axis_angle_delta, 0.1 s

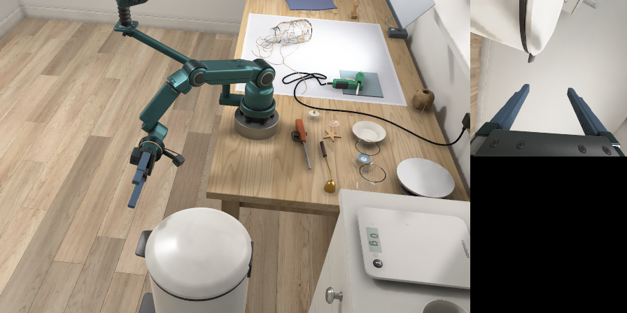R 452 -274 119, 100 -1 0, 1 24 97, 80. Camera 1136 9 891, -74 -5 -67, -10 99 4

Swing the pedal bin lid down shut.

done
